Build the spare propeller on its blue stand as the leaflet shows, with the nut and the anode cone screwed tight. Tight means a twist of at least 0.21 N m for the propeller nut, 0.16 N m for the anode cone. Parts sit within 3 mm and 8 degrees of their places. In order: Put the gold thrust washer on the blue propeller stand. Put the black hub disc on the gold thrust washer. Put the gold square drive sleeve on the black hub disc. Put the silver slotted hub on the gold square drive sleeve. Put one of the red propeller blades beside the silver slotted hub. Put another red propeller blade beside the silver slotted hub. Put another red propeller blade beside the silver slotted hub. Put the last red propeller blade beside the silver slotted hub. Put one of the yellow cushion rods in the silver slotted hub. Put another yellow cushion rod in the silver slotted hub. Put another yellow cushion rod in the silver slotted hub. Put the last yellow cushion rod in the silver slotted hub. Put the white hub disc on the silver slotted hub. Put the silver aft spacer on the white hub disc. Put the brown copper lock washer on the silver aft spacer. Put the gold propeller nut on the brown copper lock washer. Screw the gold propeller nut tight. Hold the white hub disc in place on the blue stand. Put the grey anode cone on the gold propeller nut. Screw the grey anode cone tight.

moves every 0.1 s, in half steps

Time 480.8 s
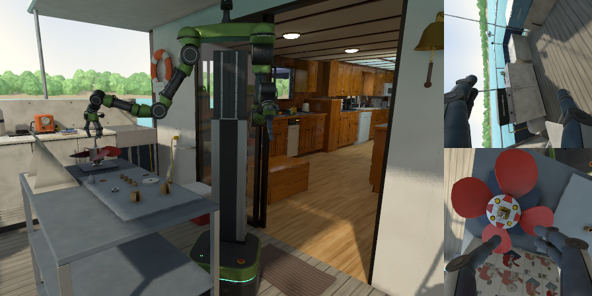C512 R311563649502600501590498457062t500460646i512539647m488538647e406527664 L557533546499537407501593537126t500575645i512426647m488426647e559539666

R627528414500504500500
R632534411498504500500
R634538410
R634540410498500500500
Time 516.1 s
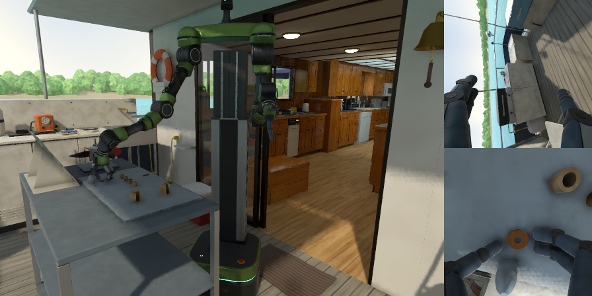C512 R346612587500600500591500458044t500469629i512530631m488530631e416524638 L557533545499537407501593537126t500575645i512426647m488426647e559539666

R500508502
R502508501
R502506501
hold
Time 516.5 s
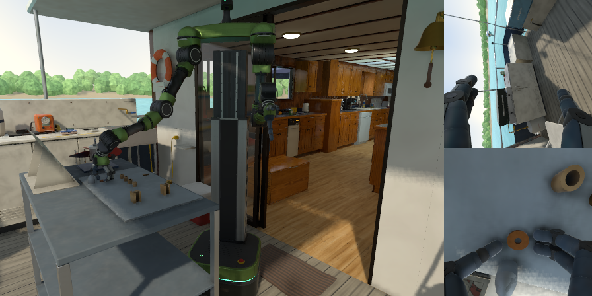C512 R346613587500600500591500458044t500469629i512530631m488530631e415523638 L557533545499537407501593537126t500575645i512426647m488426647e559539666

R500500502
Rm500501500
Rt500500501
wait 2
R502502501
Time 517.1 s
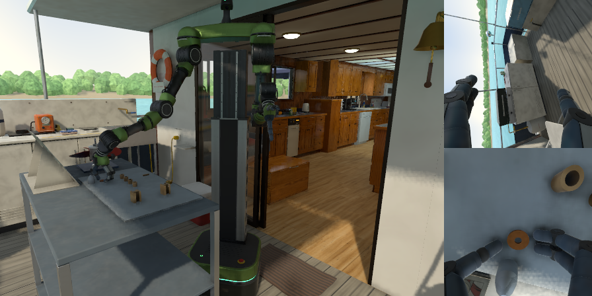C512 R346613587500600500591500458044t500469630i512530631m488530631e415523638 L557533545499537407501593537126t500575645i512426647m488426647e559539666

Rt500505500i500495500m500495500
hold
Rt500505500i500495500m500495500
Rt500505500i500495500m500495500
Rt500505500i500495500m500495500
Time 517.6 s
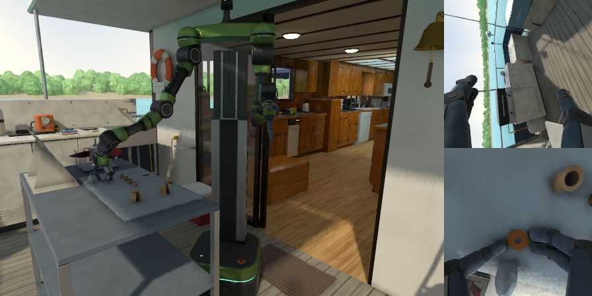C512 R346613587500600500591500458034t500474630i512525630m488525631e415523638 L557533545499537407501593537126t500575645i512426647m488426647e559539666

Rt500505500i500495500m500495500
Rt500505500i500495500m500495500
Rt500505500i500495500m500495500
Rt500505500i500495500m500495500
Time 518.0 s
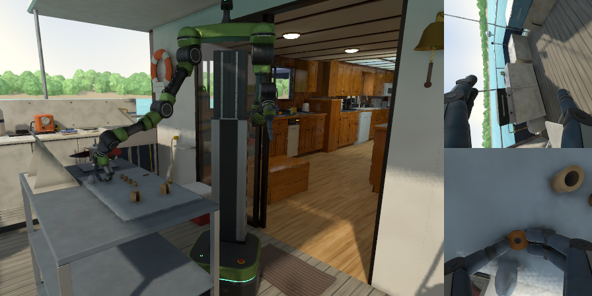C512 R346613587500600500591500458022t500480629i512519631m488519631e415523638 L557533545499537407501593537126t500575645i512426647m488426647e559539666

Rt500505500i500501500m500495500
Rt500505500i500500499m500500499
Rt500502499i500498499m500498499
Rt500503497i500495498m500496497
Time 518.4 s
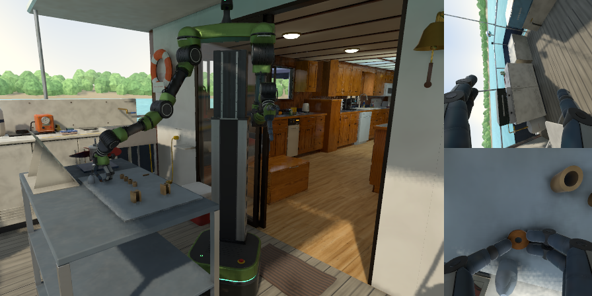C512 R346613587500600500591500458021t500482630i512520631m488519632e415523638 L557533545499537407501593537126t500575645i512426647m488426647e559539666

hold
Rt500503498
Ri500496499
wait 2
R500500502
R500496502
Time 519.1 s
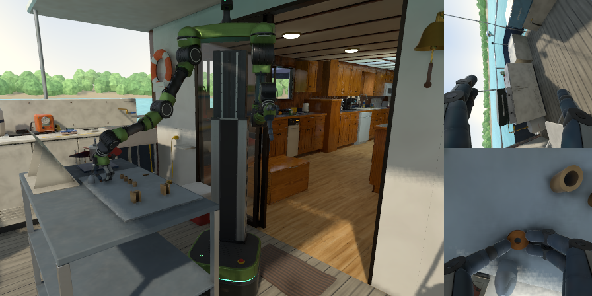C512 R346613587500600500591500458021t500481629i512519631m488518631e415523638 L557533545499537407501593537126t500575645i512426647m488426647e559539666

R500490502
R500484502
R500476502
R502474501
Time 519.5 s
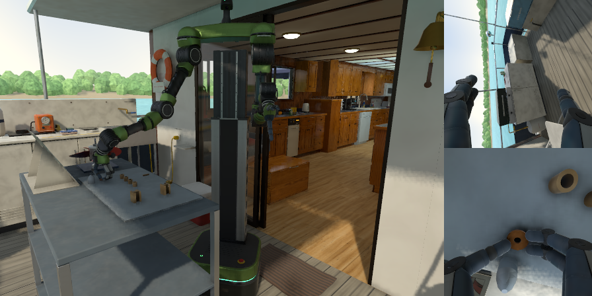C512 R346611587500600500591500458021t500481629i512519631m488518631e416524639 L557533545499537407501593537126t500575645i512426647m488426647e559539666

R500470502
R502472501
R500474500
R500480500
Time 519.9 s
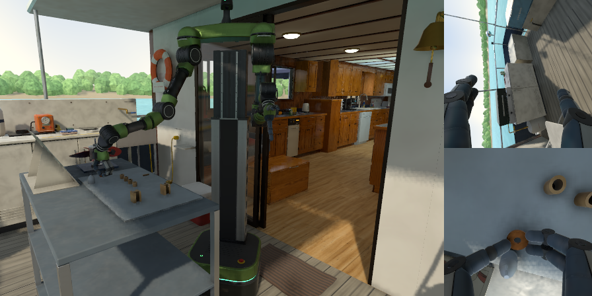C512 R346606587500600500591500458021t500481629i512519631m488518631e418526641 L557533545499537407501593537126t500575645i512426647m488426647e559539666

hold
hold
hold
hold
R496488509
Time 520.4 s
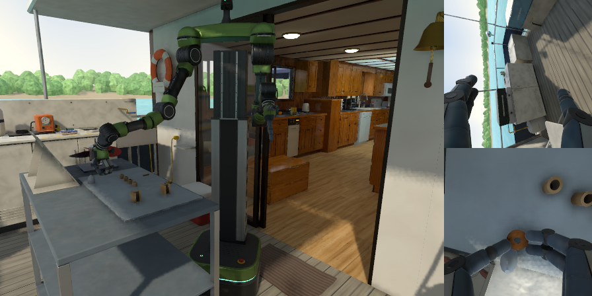C512 R346605587500600500591500458021t500481629i512519631m488518631e418526641 L557533545499537407501593537126t500575645i512426647m488426647e559539666

R491472523
R476450552
R461432580
R445418607500502500500
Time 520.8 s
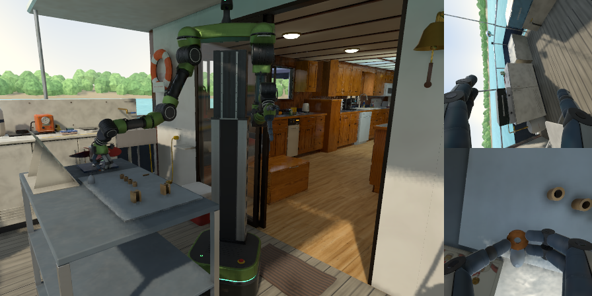C512 R343598593500600500591500458021t500481629i512519631m488518631e419528646 L557533545499537407501593537126t500575645i512426647m488426647e559539666

R436414622
R432414631
R431418635502502500500
R430422638
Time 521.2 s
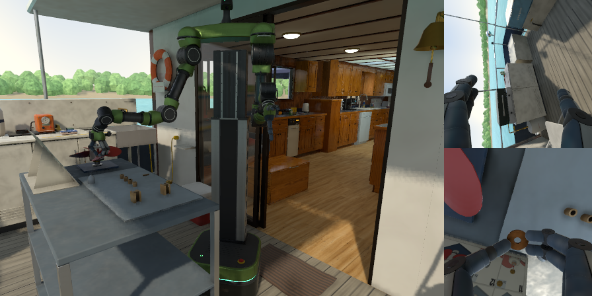C512 R331584613500600500590500457021t500481629i512519631m488518631e418531655 L557533545499537407501593537126t500575645i512426647m488426647e559539666

R428424638
R428426640
R428430640502500500500
R428438640
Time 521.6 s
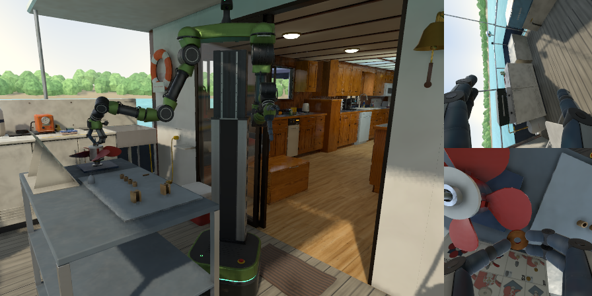C512 R321573633500600500590500457021t500481629i512519631m488518631e413530661 L557533545499537407501593537126t500575645i512426647m488426647e559539666

R431448635i500496498m500497499
R437466619
R451484599
R466502569
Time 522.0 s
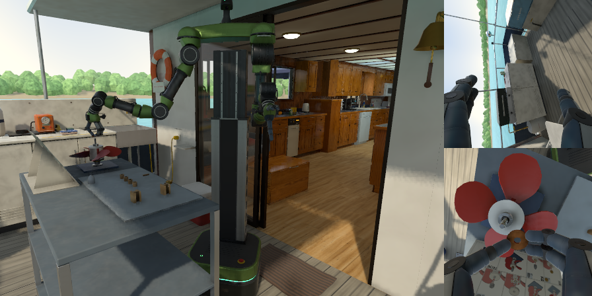C512 R309565654501600501590500457020t500481629i512519631m488518631e406527667 L557533545499537407501593537126t500575645i512426647m488426647e559539666

R481514540
R492514518
hold
hold
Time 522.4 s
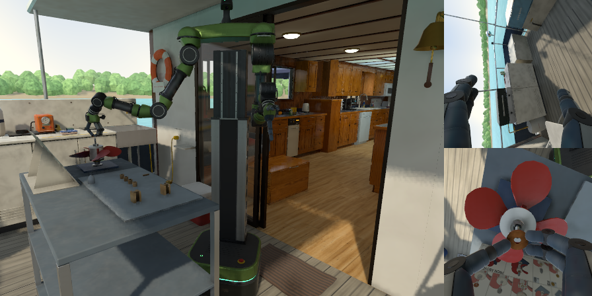C512 R305566660501600501590500457020t500481629i512519631m488518631e404527668 L557533545499537407501593537126t500575645i512426647m488426647e559539666

hold
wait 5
R502504500502498500500
R504506499
R504510499
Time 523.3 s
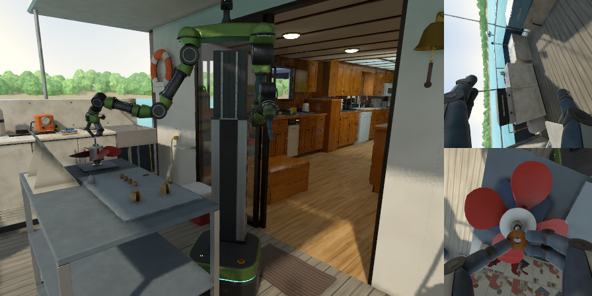C512 R305567660501600502591500458020t500481629i512519631m488518631e404527668 L557533545499537407501593537126t500575645i512426647m488426647e559539666

R502514500
R502514500
hold
R502508501
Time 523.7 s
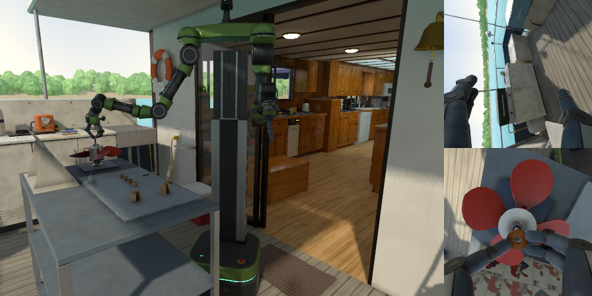C512 R306569660501600502591500458020t500481629i512519631m488518631e405527668 L557533545499537407501593537126t500575645i512426647m488426647e559539666

R500506502
R502508501
R500510500
R502512500
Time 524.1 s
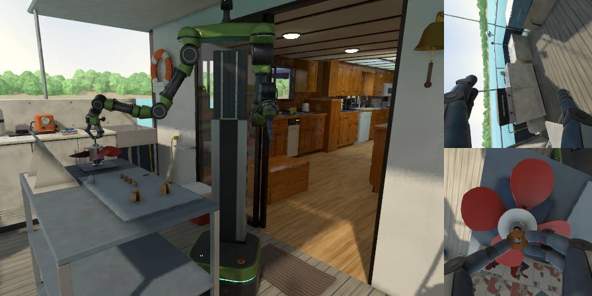C512 R306570660501600502591500458020t500481629i512519631m488518631e405527668 L557533545499537407501593537126t500575645i512426647m488426647e559539666

R502514500
R502516500t500505498m500498500
R502516501
R502516501
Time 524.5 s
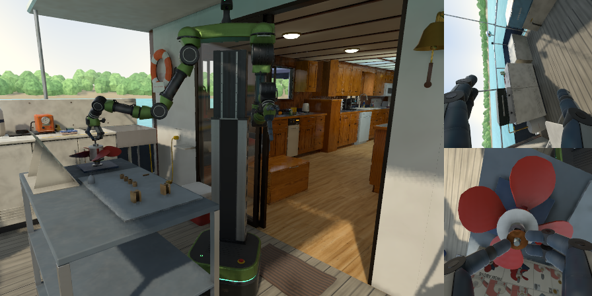C512 R306572660501600502591500458020t500481629i512519631m488518631e405527668 L557533546499537407501593537126t500575645i512426647m488426647e559539666

R502514501
R502514500
R500514500
R502516500
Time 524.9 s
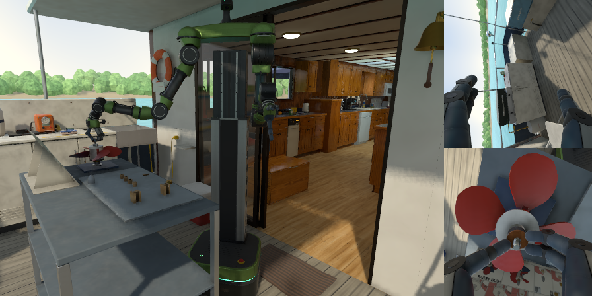C512 R306574660501600502591500458020t500481630i512519631m488518631e405527668 L557533545499537407501593537126t500575645i512426647m488426647e559539666

R502516500
R502514500
R502514500
R502512500
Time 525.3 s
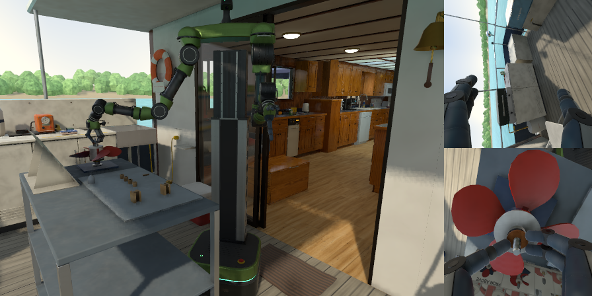C512 R306577660501600502591500458020t500481630i512519631m488518631e406527668 L557533546499537407501593537126t500575645i512426647m488426647e559539666

hold
hold
hold
Rt500504498i500498499
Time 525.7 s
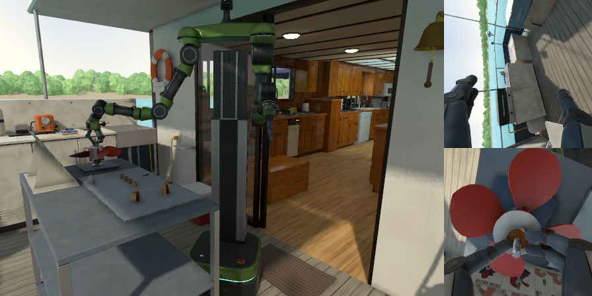C512 R306577660501600502591500458020t500481630i512519631m488518631e406528668 L557533546499537407501593537126t500575645i512426647m488426647e559539666

Rt500501500i500499500m500499500
Rt500499500i500501500m500501500
Rt500498500i500502500m500503500
R502502501t500496500i500504500m500504500
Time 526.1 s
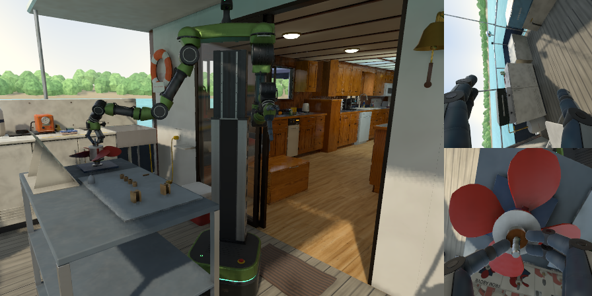C512 R306577660501600502591500458022t500480630i512519631m488518631e406528668 L557533545499537407501593537126t500575645i512426647m488426647e559539666

Rt500495500i500505500m500505500
Rt500490500i500510500m500511500
Ri500508500
Rm500507499
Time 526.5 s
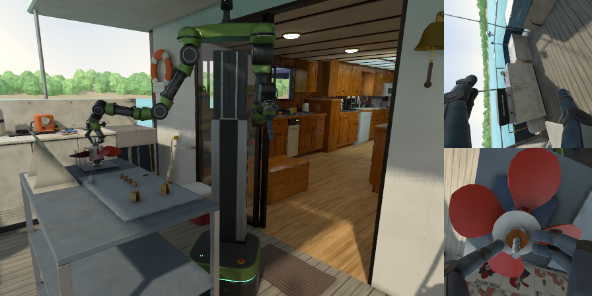C512 R306578660501600502591500458041t500471630i512529631m488529631e406528668 L557533545499537407501593537126t500575645i512426647m488426647e559539666

hold
R500500500
R500490500
R500478500
R500452502
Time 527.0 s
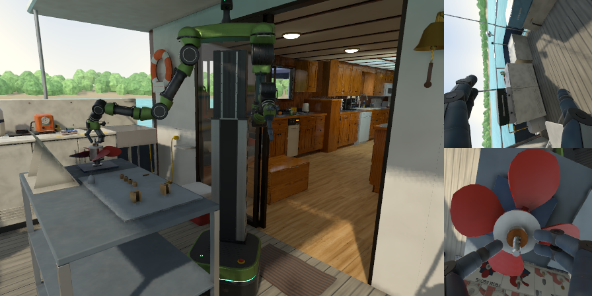C512 R306576660501600502591500458044t500469630i512530631m488530630e406527668 L557533545499537407501593537126t500575645i512426647m488426647e559539666

R502432501
R502430501
R502444501
R502468501
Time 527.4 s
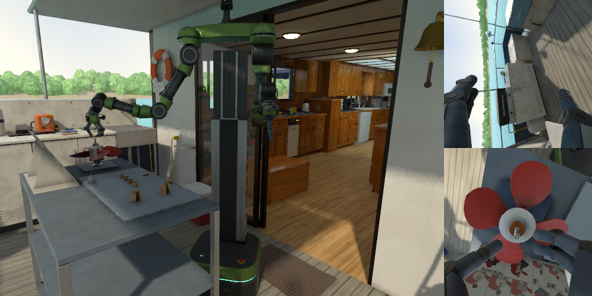C512 R306566660501600502591500458044t500469630i512530631m488530630e405527668 L557533545499537407501593537126t500575645i512426647m488426647e559539666

hold
hold
R500500500
hold
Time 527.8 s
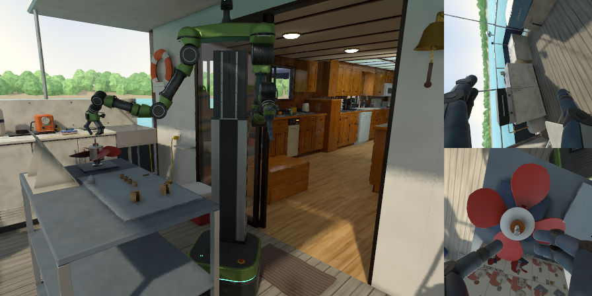C512 R306564660501600502591500458044t500469630i512530631m488530630e404527668 L557533545499537407501593537126t500575645i512426647m488426647e559539666

hold
Rt500498502i500502502m500502502
Rt500488510i500511510m500511510
Rt500472516i500527516m500527516
Rt500463514i500533514m500533514
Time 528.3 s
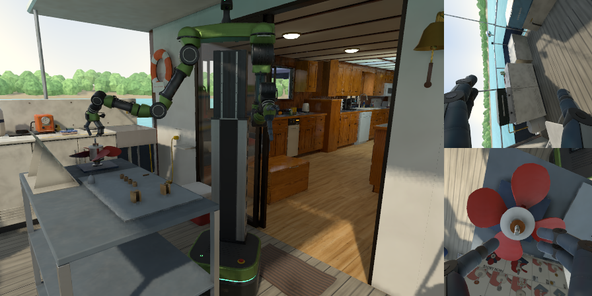C512 R306564660501600502591500458067t500457639i512541641m488542640e404527668 L557533545499537407501593537126t500575645i512426647m488426647e559539666

Rt500469507i500528507m500528507
hold
Rt500492499i500510499m500510499
hold
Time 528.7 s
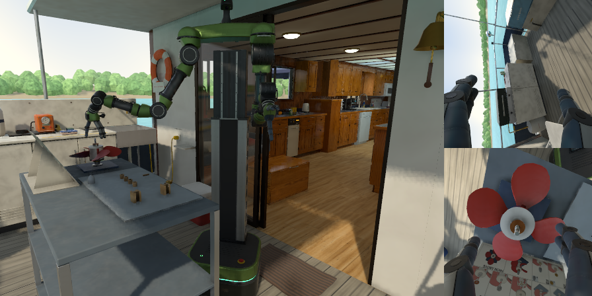C512 R306564660501600502591500458126t500426646i512570647m488570647e404527668 L557533545499537407501593537126t500575645i512426647m488426647e559539666

hold
R508488498t500508500i500491500m500490500
R518476491t500512500i500488500m500487500
R550470469500504500500i500489500m500488500
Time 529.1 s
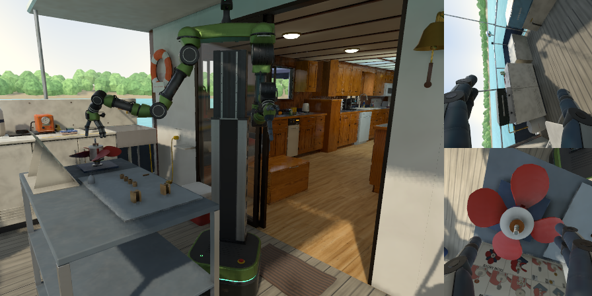C512 R306563660501600502591500458122t500429646i512568647m488568647e404527668 L557533545499537407501593537126t500575645i512426647m488426647e559539666

R581472446500506500500t500510499i500490499m500489499
R613486426500508500500t500510500i500489500m500488500
R629500416500508500500t500511500i500489500m500488500
R638516411500508500500t500511500i500488500m500487500
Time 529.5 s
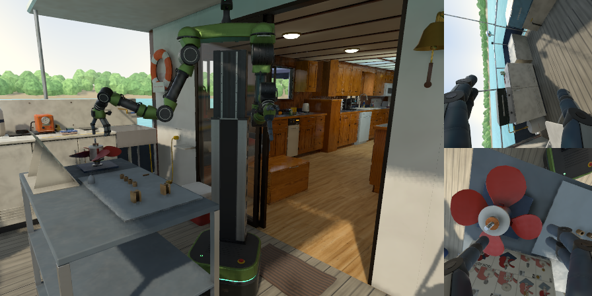C512 R319559651500600502589501455094t500443646i512555647m488553646e415532666 L557533545499537407501593537126t500575645i512426647m488426647e559539666

R638524411t500511500i500489500m500488500
R638530411500504498500t500511500i500489500m500488500
R638534411t500511500i500488500m500488500
R638538411t500511500i500488500m500488500
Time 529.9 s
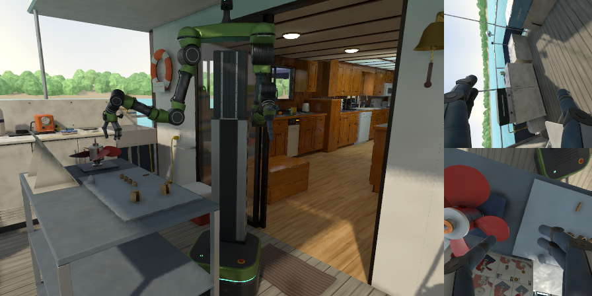C512 R344563635500600502588501452065t500457646i512540647m488537647e431537666 L557533545499537407501593537126t500575645i512426647m488426647e559539666

R638542411498498499500t500512500i500488500m500495500
R636544412498496499500t500510500i500495500m500495500
R636546412498494499500t500505500i500495500m500496500
R635546412498490499500t500502499m500498500
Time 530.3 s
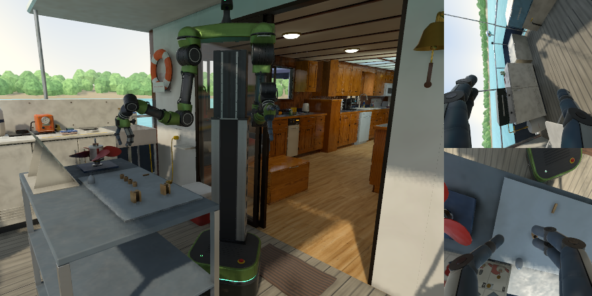C512 R367570621500600502589501454044t500469646i512531647m488530647e442539669 L557533545499537407501593537126t500575645i512426647m488426647e559539666

R635548412498488499500t500505498i500494499m500495499
R635550412498486499500t500503499i500498499m500499499
R635552412500486498500t500506499i500497499m500496499
R635554412500486498500t500499501i500502500m500501501
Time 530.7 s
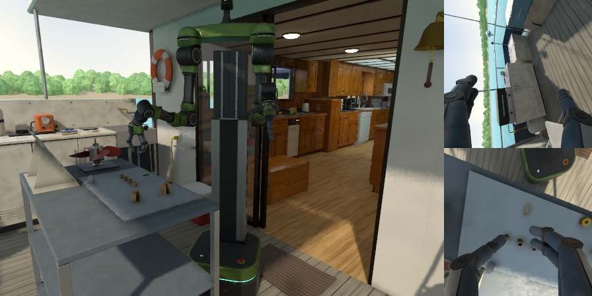C512 R389577607499600501592501460037t500473645i512526646m488527646e448539672 L557533545499537407501593537126t500575645i512426647m488426647e559539666

R633556413498484499500m500501501
R633558413497484497500
R633558415497484497500
R629560416499486496500
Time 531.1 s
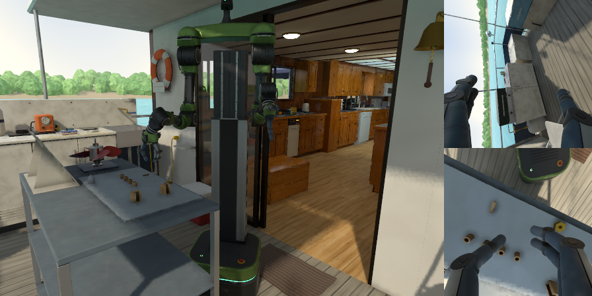C512 R410586593499600501595501468040t500471645i512528646m488528647e449539670 L557533545499537407501593537126t500575645i512426647m488426647e559539666

R622560421498488499500
R604556430498490499500
R585550443
R559540462500496498500
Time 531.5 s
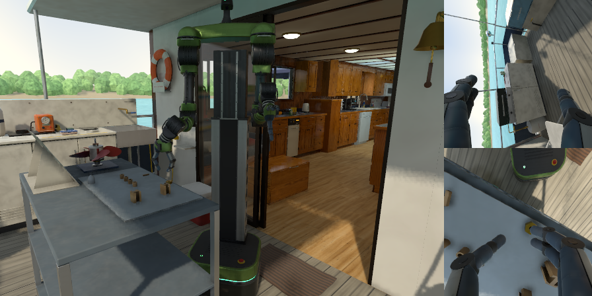C512 R429595581499600500596501474040t500471645i512528646m488528647e450538663 L557533545499537407501593537126t500575645i512426647m488426647e559539666

R538530478
R518520489500498498500
R507510496
hold
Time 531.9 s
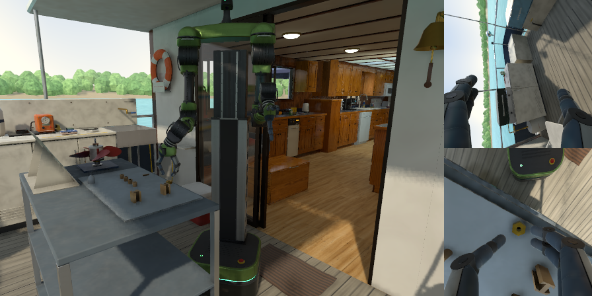C512 R433599578500600500597500475040t500471645i512528646m488528647e451538660 L557533545499537407501593537126t500575645i512426647m488426647e559539666

hold
hold
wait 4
R499502502500494500500
R498502500500484500500
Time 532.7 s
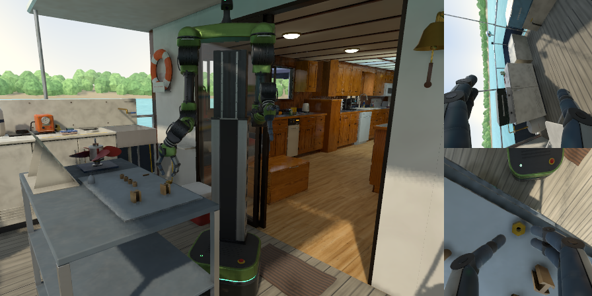C512 R433599578500600500597500475040t500471645i512528646m488528647e451538660 L557533545499537407501593537126t500575645i512426647m488426647e559539666

R500500500500466500500
R500500500500450500500
R502500500498434500500
R500502502498428500500
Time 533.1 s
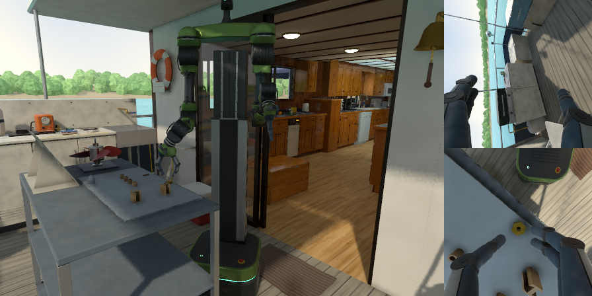C512 R433599578500600501600500499040t500471645i512528646m488528647e451539664 L557533545499537407501593537126t500575645i512426647m488426647e559539666

R500502500498424499500
R500502502500428498500
R500502500500436500500
R500502500498448500500
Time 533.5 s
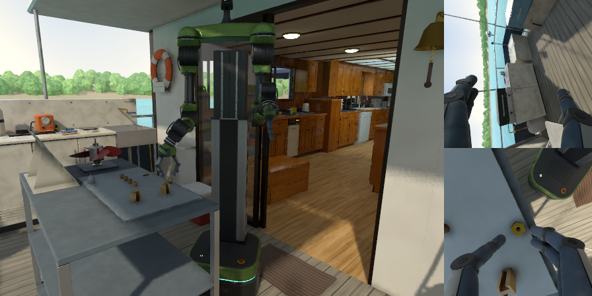C512 R433599578501600501592499539040t500471645i512528646m488528647e451539670 L557533545499537407501593537126t500575645i512426647m488426647e559539666

R500502500498462500500
R500502502498476500500
hold
R500502502500494500500
